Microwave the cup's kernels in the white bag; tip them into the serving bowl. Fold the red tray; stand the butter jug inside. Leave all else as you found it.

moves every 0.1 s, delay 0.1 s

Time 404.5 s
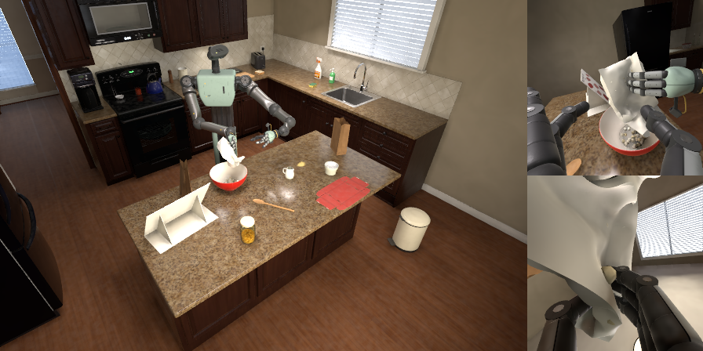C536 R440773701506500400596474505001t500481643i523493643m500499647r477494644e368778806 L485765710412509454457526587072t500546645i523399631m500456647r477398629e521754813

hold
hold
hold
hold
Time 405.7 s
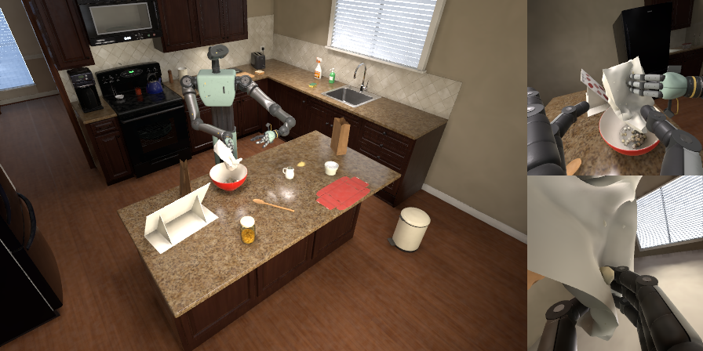C536 R433777699507489401593465511000t500482642i523492642m500500646r477494644e363782808 L485765710412509454457526587072t500546645i523399631m500456647r477398629e521754813

R476515494489499490500
R477514494489498489500m500486492
R478509494490498490500
R485479496494499494500e493493489
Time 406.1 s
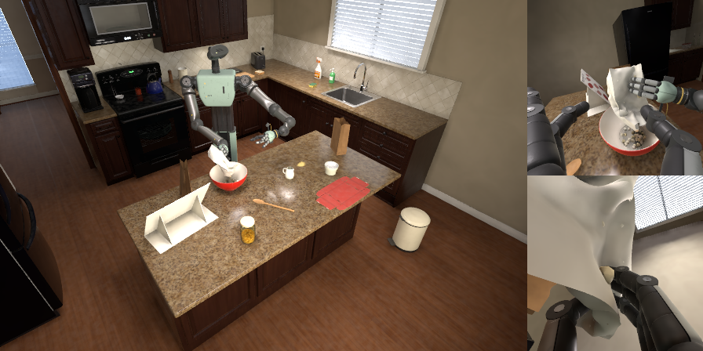C536 R423784695506471404586454520000t500483642i523492642m500500647r477494644e363784810 L485765710412509454457526587072t500546645i523399631m500456647r477398629e521753813

R494455500
R498485502
R498535502
R500529502e523505513
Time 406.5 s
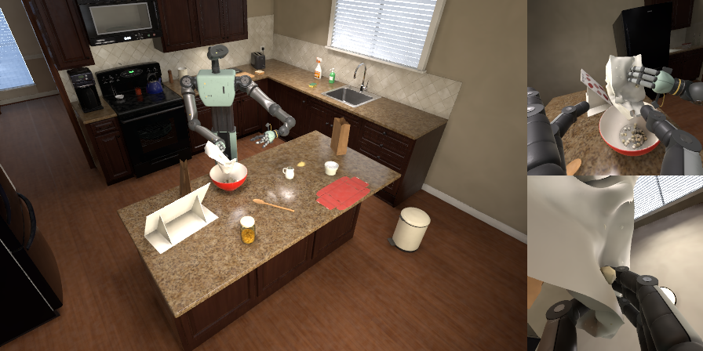C536 R419775694506466406583450523000t500483642i523492642m500500647r477494644e359782807 L484765710412509454457526587072t500546645i523399631m500456647r477398629e521754813

R501483502
R499456501
R496490502
R496538502
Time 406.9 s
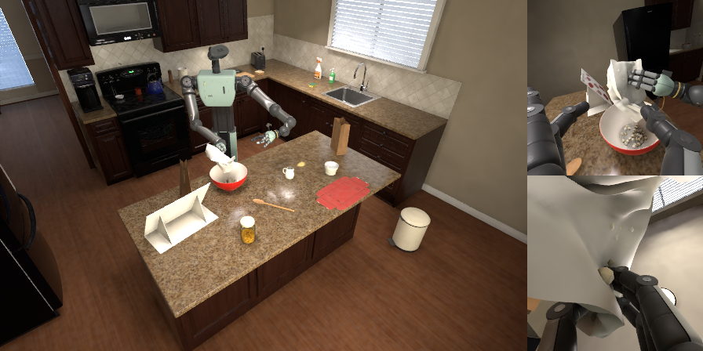C536 R420775694506466406584450523000t500483642i523492642m500501647r477493643e359783808 L485765709412509454457526587072t500546645i523399631m500456647r477398629e521754813

R499530502e522502511
R501483502
R500456501
R497495502
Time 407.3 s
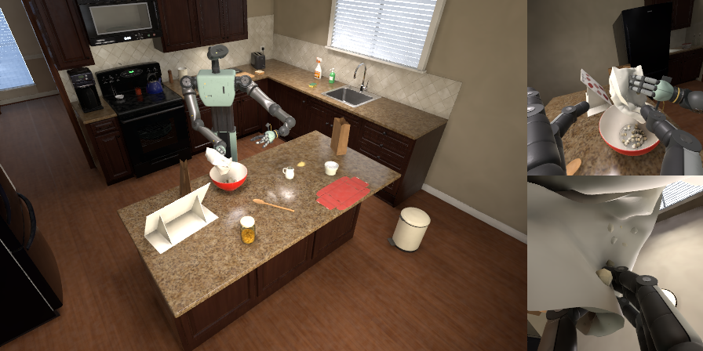C536 R420780694506466406584450523000t500483642i523491641m500501647r477492643e362785811 L485765709412509454457526587072t500546645i523399631m500456647r477398629e521753813

R497540502
R499523503e516502508
R501474502r500493496e491503499
R499464501499500500500
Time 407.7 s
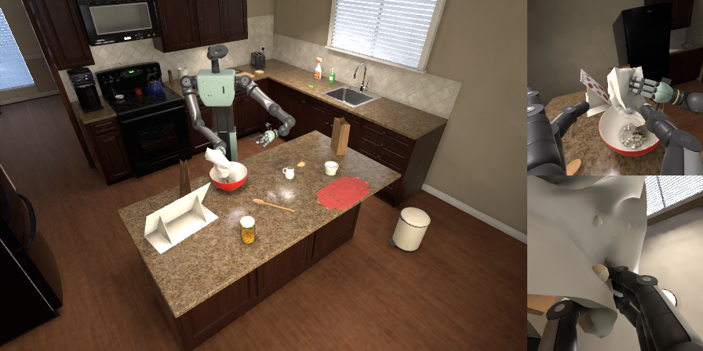C536 R419784694506466406584450523000t500483642i523491642m500501647r477492643e364785813 L484765710412509454457526587072t500546645i523399631m500456647r477398629e521753813

R496512502
R497536502
R500498502
R500466501
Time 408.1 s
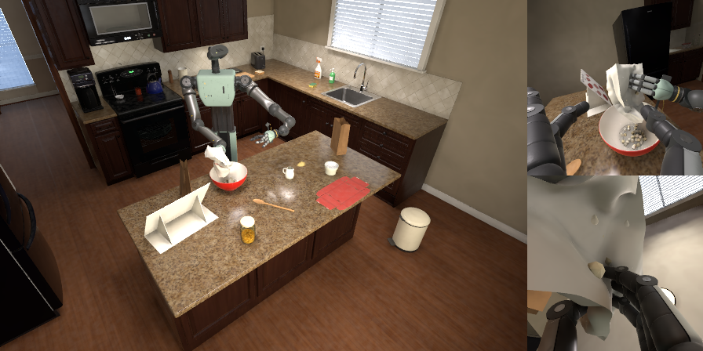C536 R419783694506466406584451523000t500483642i523491642m500501647r477493643e364786813 L484765710412509454457526587072t500546645i523399631m500456647r477398629e521754813

R498500501
R497535502
R499505502
R500467501
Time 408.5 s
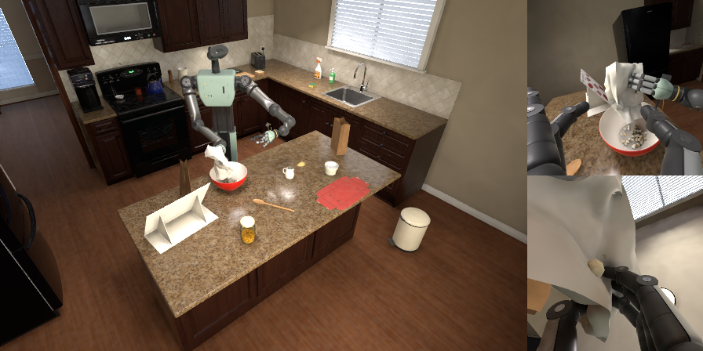C536 R419782694506465406584451523000t500484642i523491642m500501647r477493643e365786813 L484765710412509454457526587072t500546645i523399631m500456647r477398629e521754813

R498497502
R496535502
R498509502e504497498
R501466501e485496490
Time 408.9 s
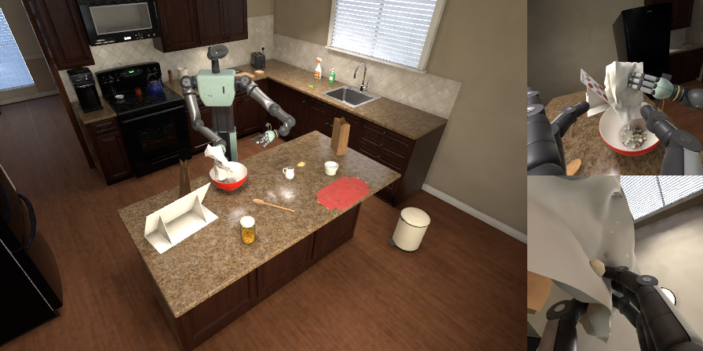C536 R419782694505465406584451523000t500484642i523491642m500501647r477493643e365786813 L484765710412509454457526587072t500546645i523399631m500456647r477398629e521754813

R499491501
R496534502
R498513502
R500466502
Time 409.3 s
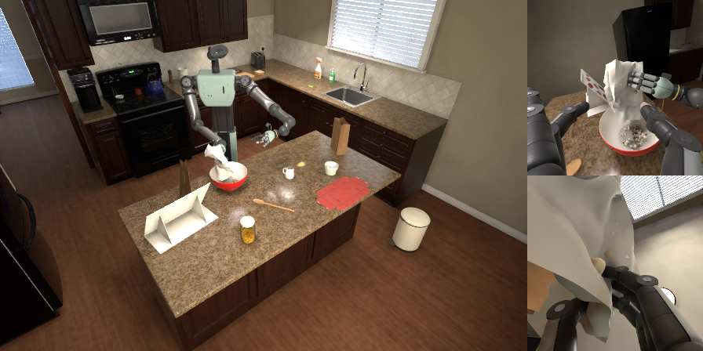C536 R419782694506465406584451523000t500484642i523491642m500501647r477492643e364785813 L484765710412509454457526587072t500546645i523399631m500456647r477398629e521754813

R499485501
R496536501
R498544503
R500516503
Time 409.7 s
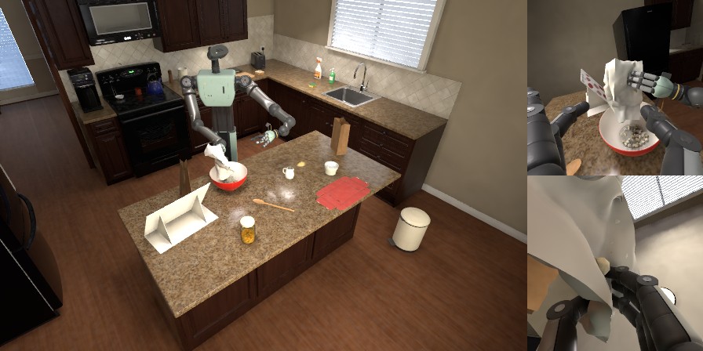C536 R419782694506465406584451523000t500484642i523492642m500502647r477493643e365785813 L484765710412509454457526587072t500546645i523399631m500456647r477398629e521754813

hold
hold
hold
hold
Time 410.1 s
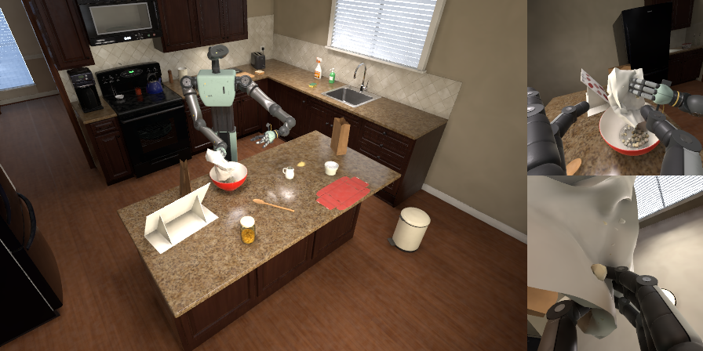C536 R420786694506466406584451523000t500484642i523491642m500502647r477492643e367785814 L485765709412509454457526587072t500546645i523399631m500456647r477398629e521754813

hold
hold
hold
hold
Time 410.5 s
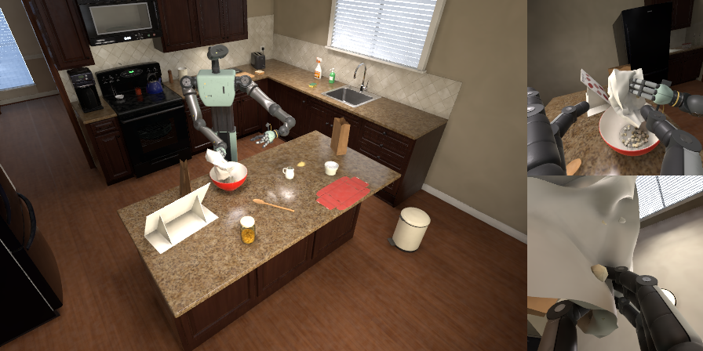C536 R419786694506466406584451523000t500484642i523491641m500502647r477492643e367785814 L485765710412509454457526587072t500546645i523399631m500456647r477398629e521754813

hold
hold
hold
hold
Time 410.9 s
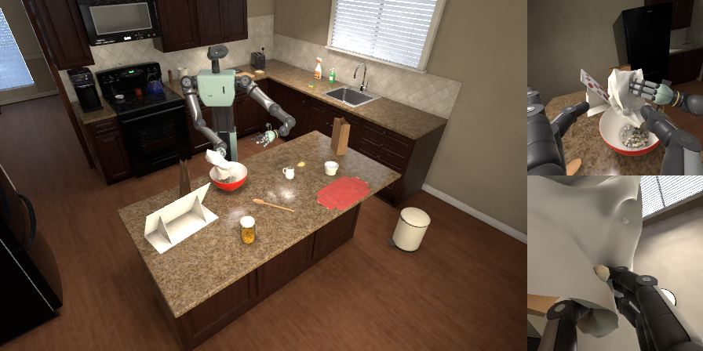C536 R419786694506466406584451523000t500484642i523491641m500502647r477492643e367785814 L484765710412509454457526587072t500546645i523399631m500456647r477398629e521754813

hold
hold
hold
hold
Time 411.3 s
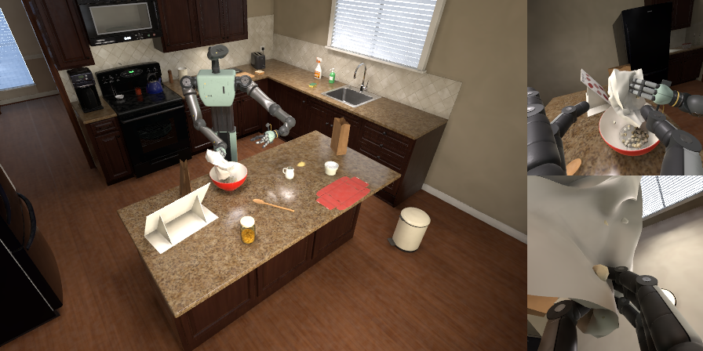C536 R419786694506466406584451523000t500484642i523491641m500502647r477492643e367785814 L485765710412509454457526587072t500546645i523399631m500456647r477398629e521754813

hold
hold
hold
hold
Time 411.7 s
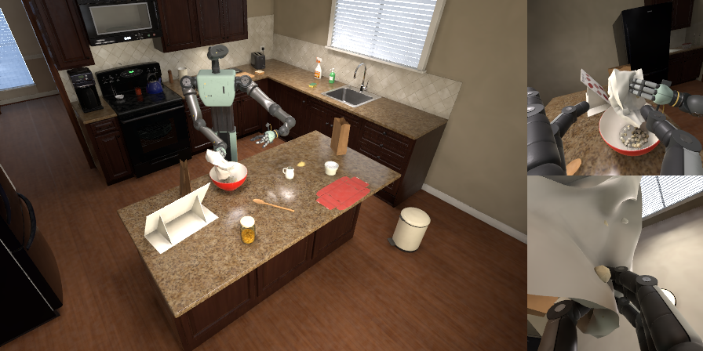C536 R419786694506466406584451523000t500484642i523491641m500502647r477492643e367785814 L485765710412509454457526587072t500546645i523399631m500456647r477398629e521754813

hold
hold
hold
hold
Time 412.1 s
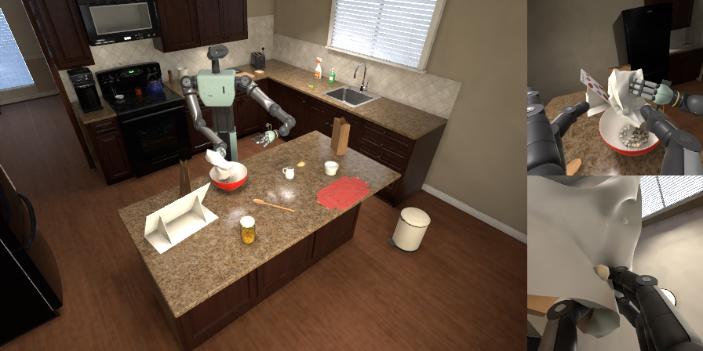C536 R419786694506466406584451523000t500484642i523491641m500502647r477492643e367785814 L485765710412509454457526587072t500546645i523399631m500456647r477398629e521754813

hold
hold
hold
hold
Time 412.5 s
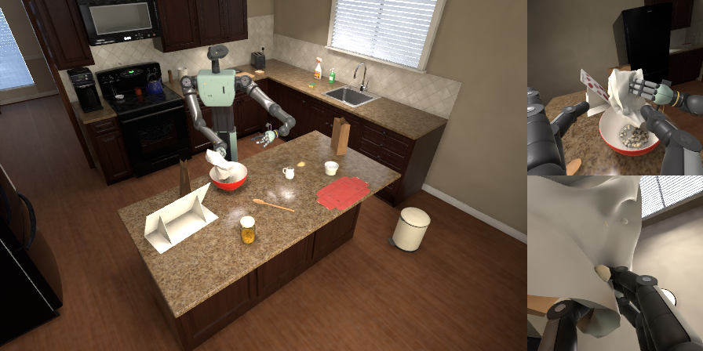C536 R419786694506466406584451523000t500484642i523491641m500502647r477492643e367785814 L485765710412509454457526587072t500546645i523399631m500456647r477398629e521754813

hold
hold
hold
hold
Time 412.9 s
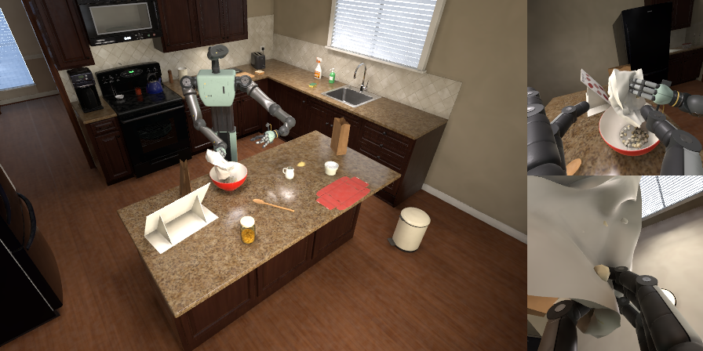C536 R419786694506466406584451523000t500484642i523491641m500502647r477492643e367785814 L485765710412509454457526587072t500546645i523399631m500456647r477398629e521754813

hold
hold
hold
hold
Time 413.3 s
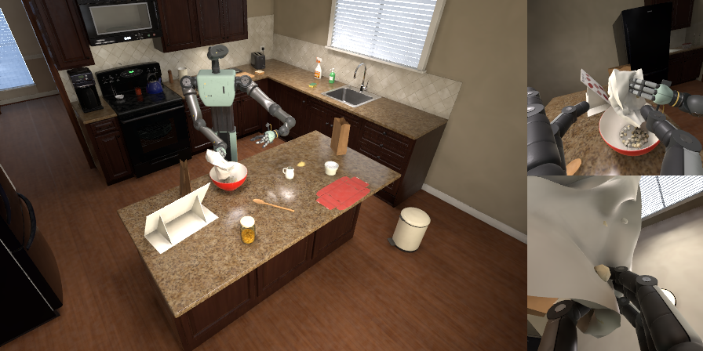C536 R419786694506466406584451523000t500484642i523491641m500502647r477492643e367785814 L485765710412509454457526587072t500546645i523399631m500456647r477398629e521754813

hold
hold
hold
hold
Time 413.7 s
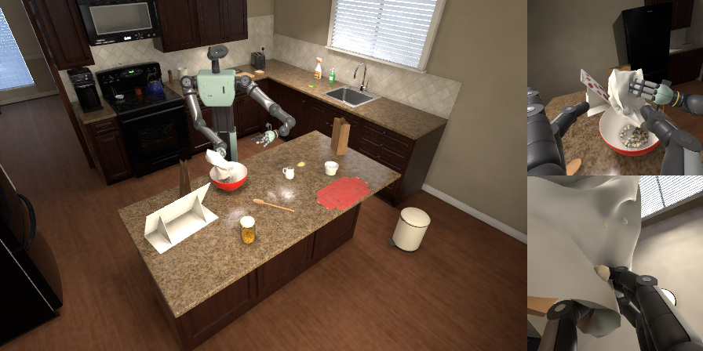C536 R419786694506466406584451523000t500484641i523491641m500502647r477492643e367785814 L485765710412509454457526587072t500546645i523399631m500456647r477398629e521754813

hold
hold
hold
hold
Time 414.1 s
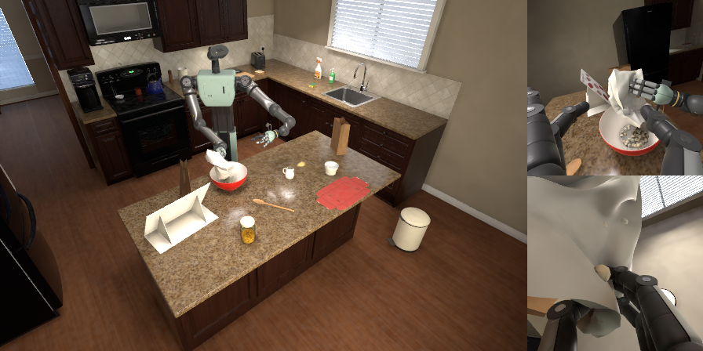C536 R419786694506466406584451523000t500484641i523491641m500502647r477492643e367785814 L485765710412509454457526587072t500546645i523399631m500456647r477398629e521754813

hold
hold
hold
hold
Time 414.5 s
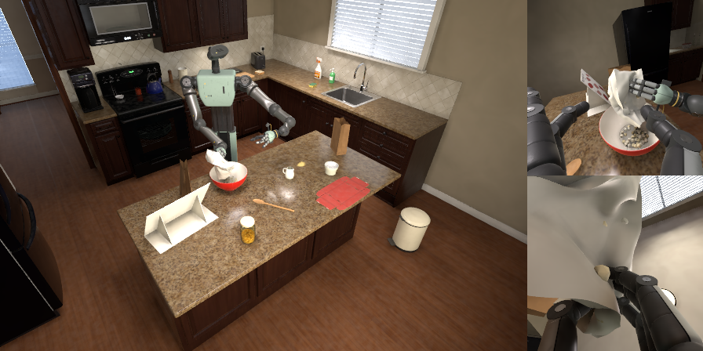C536 R419786694506466406584451523000t500484641i523491641m500502647r477492643e367785814 L485765710412509454457526587072t500546645i523399631m500456647r477398629e521754813

hold
hold
hold
hold
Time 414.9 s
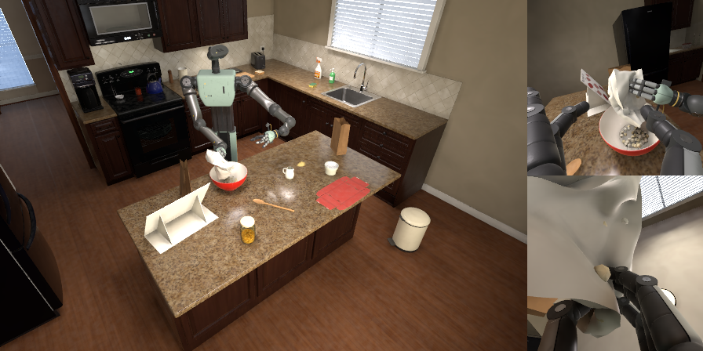C536 R419786694506466406584451523000t500484641i523491641m500502647r477492643e367785814 L485765710412509454457526587072t500546645i523399631m500456647r477398629e521754813

hold
hold
hold
hold
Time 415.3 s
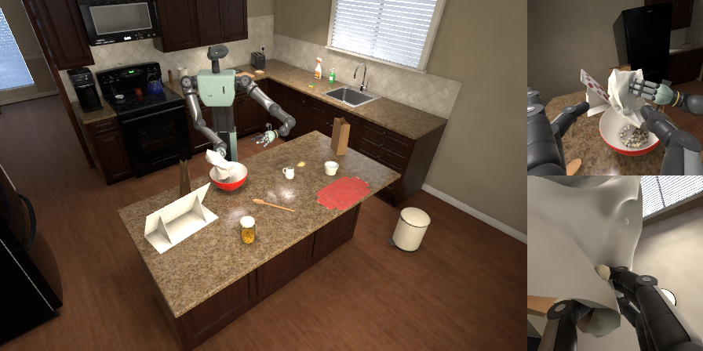C536 R419786694506466406584451523000t500484641i523491641m500502647r477492643e367785814 L485765710412509454457526587072t500546645i523399631m500456647r477398629e521754813

hold
hold
hold
hold
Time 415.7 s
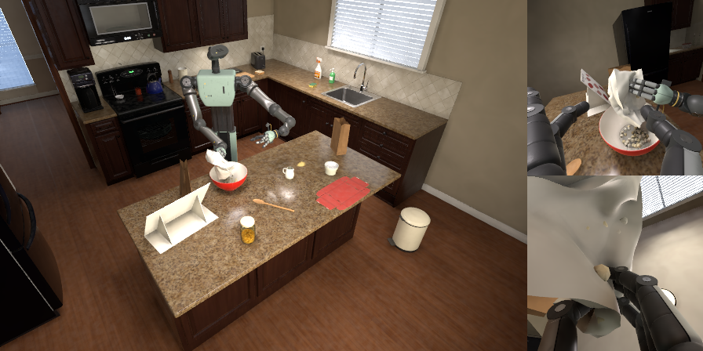C536 R419786694506466406584451523000t500484641i523491641m500502647r477492643e367785814 L485765710412509454457526587072t500546645i523399631m500456647r477398629e521754813

hold
hold
hold
hold
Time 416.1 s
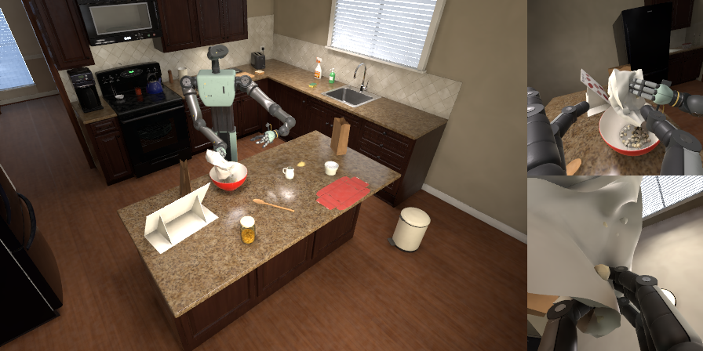C536 R419786694506466406584451523000t500484641i523491641m500502647r477492643e367785814 L485765710412509454457526587072t500546645i523399631m500456647r477398629e521754813

hold
hold
hold
hold
